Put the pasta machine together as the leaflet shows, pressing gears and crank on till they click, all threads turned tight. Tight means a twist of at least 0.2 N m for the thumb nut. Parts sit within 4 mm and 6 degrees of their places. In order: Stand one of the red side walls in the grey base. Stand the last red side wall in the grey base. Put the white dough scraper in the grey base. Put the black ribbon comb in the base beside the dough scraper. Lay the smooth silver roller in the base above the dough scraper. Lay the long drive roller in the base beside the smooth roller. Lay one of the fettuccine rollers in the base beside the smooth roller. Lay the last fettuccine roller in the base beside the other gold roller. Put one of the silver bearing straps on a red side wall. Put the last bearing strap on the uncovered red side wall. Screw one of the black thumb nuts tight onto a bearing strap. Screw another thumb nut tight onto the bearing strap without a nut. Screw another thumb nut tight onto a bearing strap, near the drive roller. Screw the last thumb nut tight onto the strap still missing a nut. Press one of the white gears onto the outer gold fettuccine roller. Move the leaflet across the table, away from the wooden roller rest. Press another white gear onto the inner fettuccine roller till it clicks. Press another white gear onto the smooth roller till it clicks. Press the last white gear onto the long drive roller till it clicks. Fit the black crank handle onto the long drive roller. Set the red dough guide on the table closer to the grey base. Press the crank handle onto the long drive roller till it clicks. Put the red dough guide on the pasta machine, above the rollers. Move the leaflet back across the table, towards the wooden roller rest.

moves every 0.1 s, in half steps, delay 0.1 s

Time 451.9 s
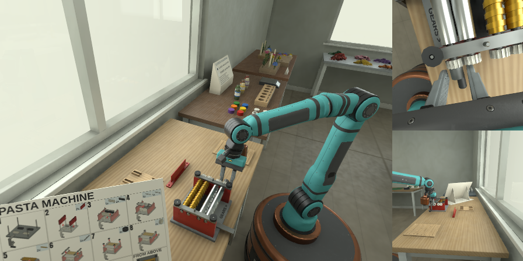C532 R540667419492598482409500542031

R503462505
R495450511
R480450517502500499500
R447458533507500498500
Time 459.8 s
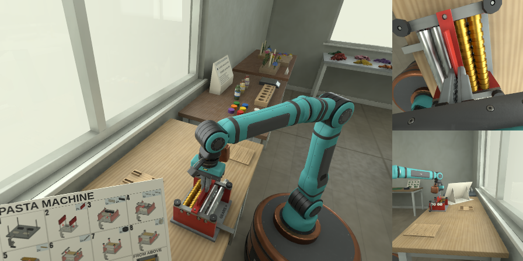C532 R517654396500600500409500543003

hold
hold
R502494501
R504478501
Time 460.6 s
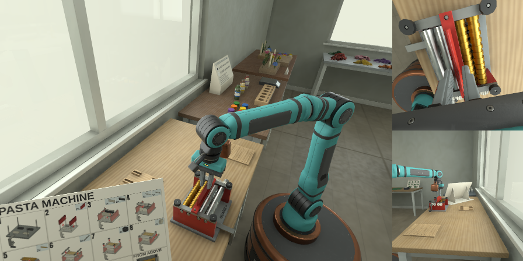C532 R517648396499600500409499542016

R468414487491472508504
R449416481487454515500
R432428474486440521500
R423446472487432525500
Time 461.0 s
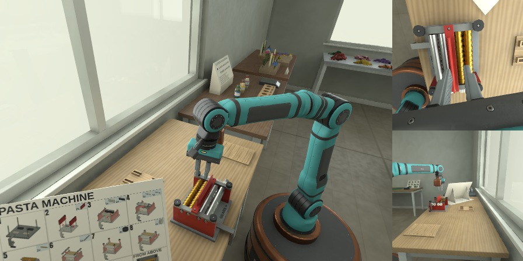C532 R510634394494600494403496524020

R421458469486430527505
R421462469489432530500
R421464469491432533500
R420464469492434535500
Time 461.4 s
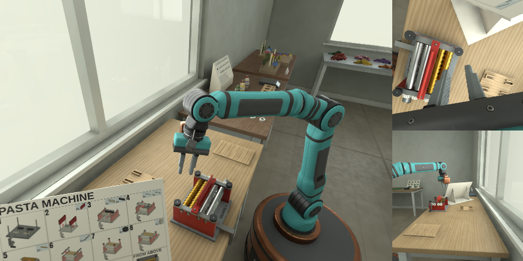C532 R496627388484597482403481483025

R420464469494434536504
R420464469495436538500
R421462469499436541503
R421462471500438544500
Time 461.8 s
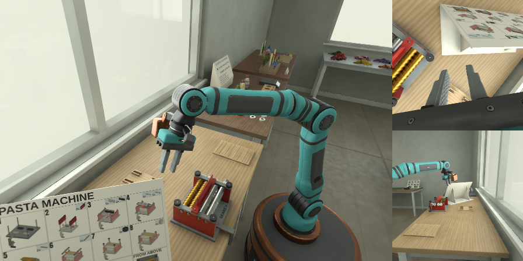C532 R481621382473592470424461448032

R421462471501438546500
R421462469503440547500
R421462469505442549505
R421462469506444552500
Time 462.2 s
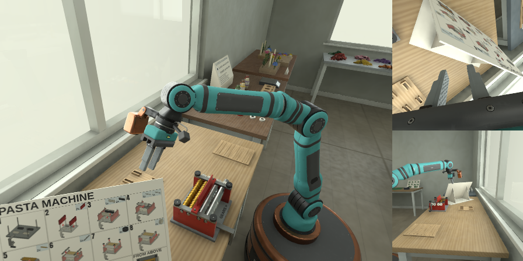C532 R467615377463583459461446425037

R420466467506446552500
R415474461508448552500
R411486456509454550503
R418506452507466541500
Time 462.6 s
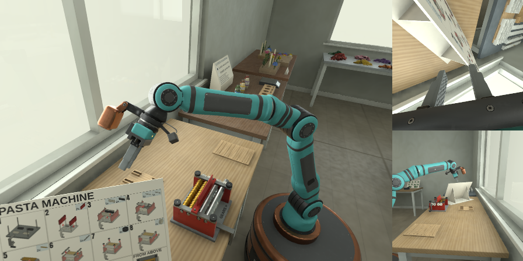C532 R452609370454573449506445417040

R431522451504478528500
R453528460502488515500
R471524471
R487514486
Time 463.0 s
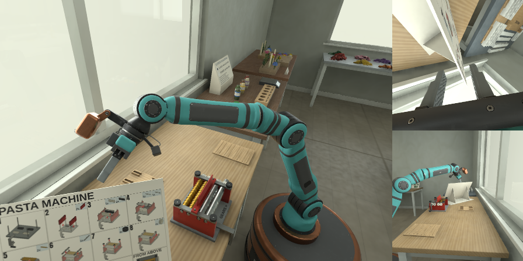C532 R440614362451567444526450417040

hold
hold
hold
R496506493499500502497
R486518484499500502492
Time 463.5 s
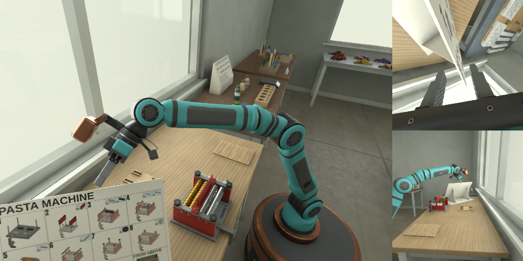C532 R439615361450566444526450417040

R479530473
R473536470
R477530473
R481524478
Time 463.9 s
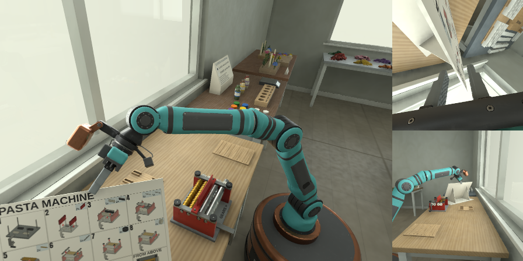C532 R436620357450566444526450418032

R491514487
R497504495500500500497
hold
R503496503500500500471
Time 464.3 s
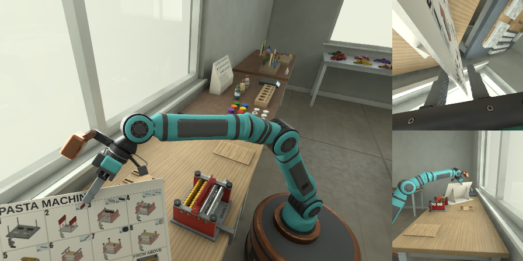C532 R433624354450566444526450418029

hold
hold
hold
hold
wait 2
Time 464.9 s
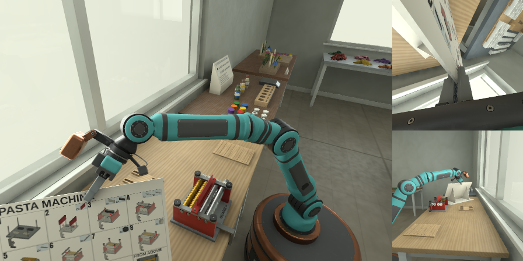C532 R433624354450566444526450417003

hold
R504494501
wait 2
R504478501
R504462501
R504440501500504500500
R503428503498508501500
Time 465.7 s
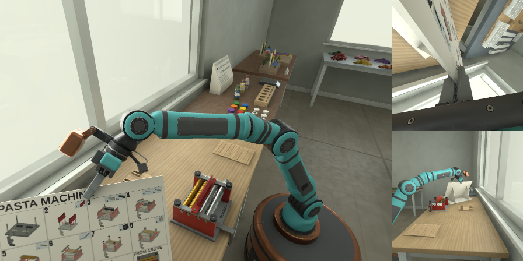C532 R433620354450567445526451417003

R504422507498516501500
R507420512497526503500
R511416520498538501500
R513412527498548501500
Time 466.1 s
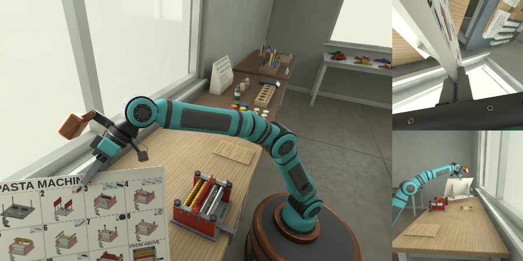C532 R433608355444566451517451415003

R518406547498550499500
R521406566498548501500
R528414591498536501500
R532424607499524502500
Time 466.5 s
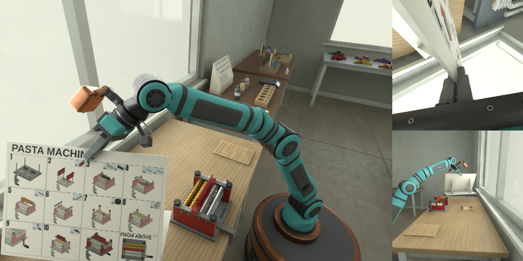C532 R436592364432566469491450414003

R536440621500508500500
R535454626500496500500
R534472628498486501500
R536480629498478501500
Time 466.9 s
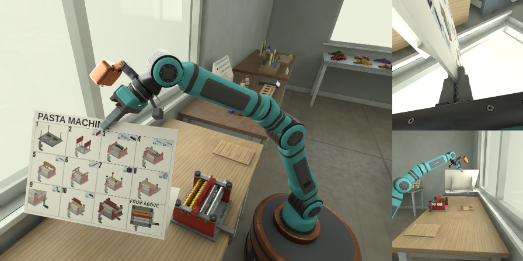C532 R441583385431567472487450414003

R536488629499474502500
R536494629500468500500
R532498628499466502500
R534502628499464502500
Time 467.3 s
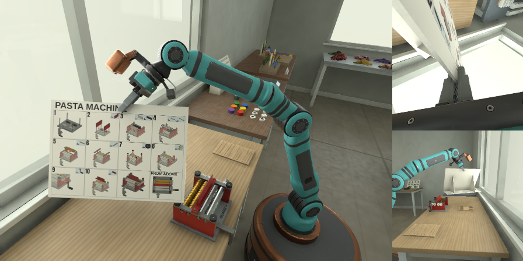C532 R446582407437567460502450413003

R534500628499464502500
R537504627500464500500
R536506629500464500500
R538510629499464502500
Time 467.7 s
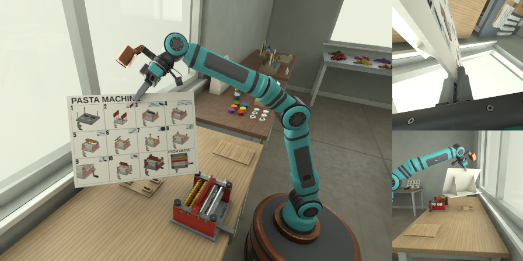C532 R452583430448567447522450416003

R540510628499464502500
R543514627498464501500
R543518627498464499500
R543524627498466499500
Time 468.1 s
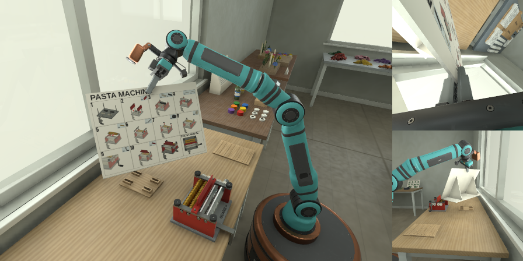C532 R459585452461566436541450424003

R546530623500466500500
R548532616500468500500
R548534601500472500500
R542536585498478499500
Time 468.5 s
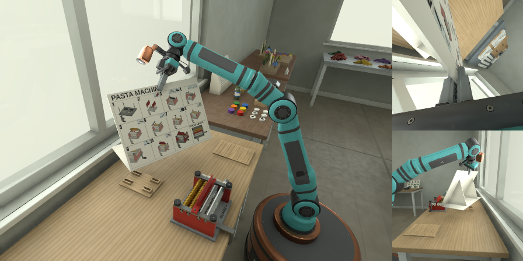C532 R466591474475566429556451434003

R538534565498484499500
R535532554501488498500
R537536559501486498500
R541548574501484498500
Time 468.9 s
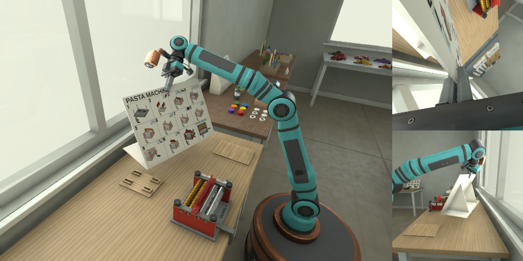C532 R472597486483566427563451440003

R543554591498484499500
R539556596498488499500
R524546590
R509542579500502500500
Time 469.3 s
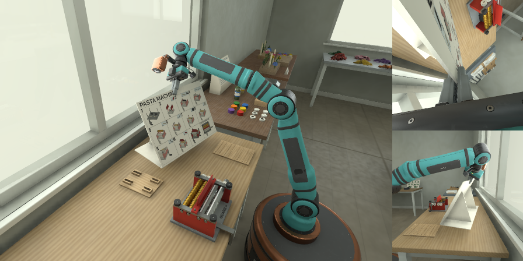C532 R479607502489566426568451446003

R498546558501506498500
R496554536
R499552516498504499500
R500546506498502499500
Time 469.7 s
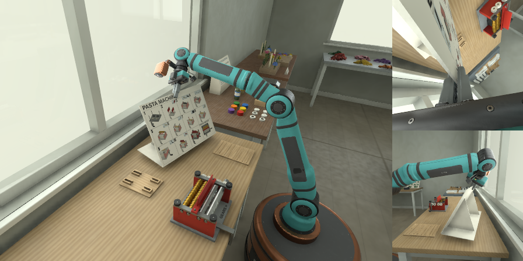C532 R479616512488567426567451444003

R502526501
R502510499
hold
hold
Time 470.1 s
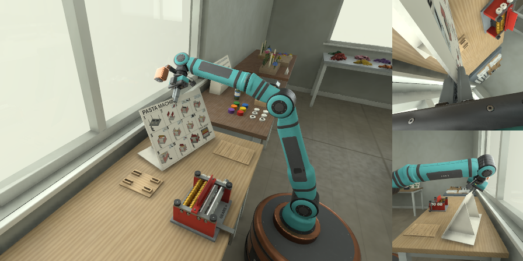C532 R478622512487566426566450444003

hold
hold
hold
R501498496
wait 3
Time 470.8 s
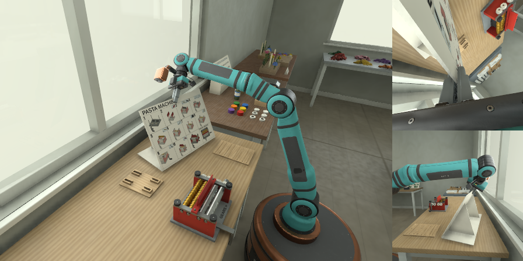C532 R478622512487566426566450444003

hold
R502498499
R502502499
R502504499
R502506501
R502506501
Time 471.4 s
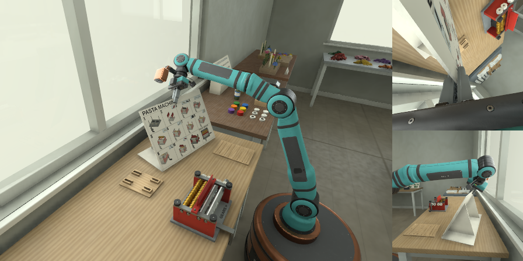C532 R478623512487566426566450444003

R502508501
R501508498
R502496499
hold
hold
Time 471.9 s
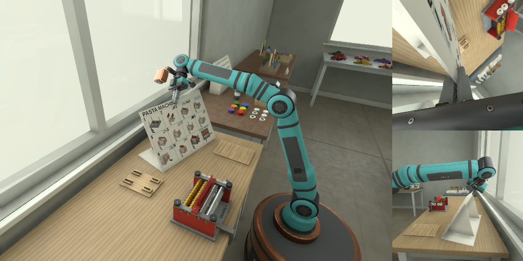C532 R478624512487566426566450444003

R502496499
hold
hold
R501498498500500500527
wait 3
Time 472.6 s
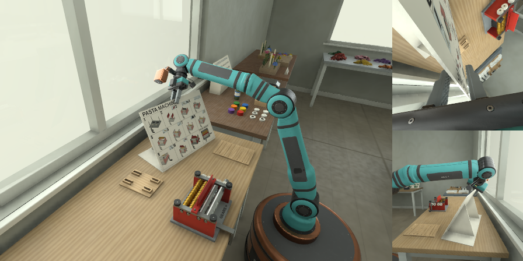C532 R478624512487566426566450444030

R503492505500500500505
R506480516
R509464534501500502515
R512448551
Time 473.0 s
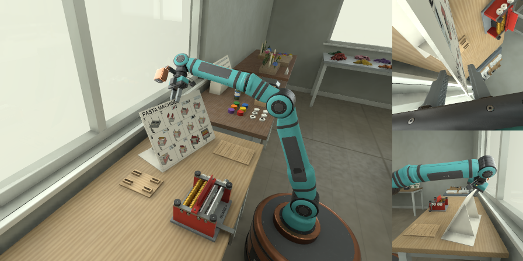C532 R478622513488566426566450444045

R512436562505502505521
R511434563506504508500
R508440552507506510510
R509450540505506510500
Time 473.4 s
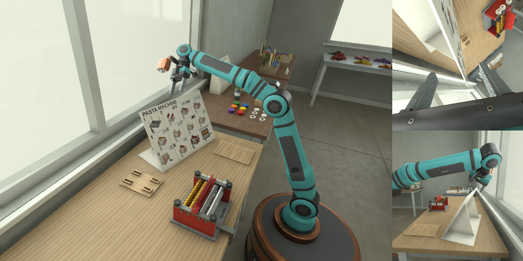C532 R480612524484568428567454442080

R505466524
R502482513
hold
hold
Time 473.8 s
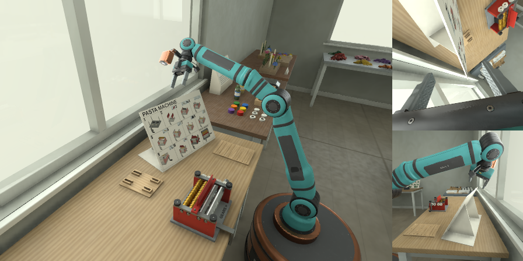C532 R481606529480568430567458439080

hold
hold
hold
hold
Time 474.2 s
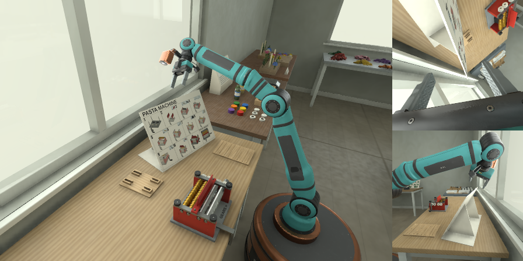C532 R481606529480568430567458439080

hold
hold
hold
hold
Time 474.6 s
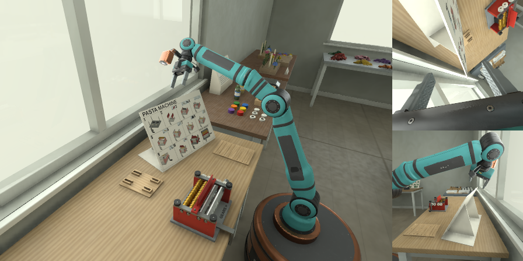C532 R481606529480568430567457440080

done
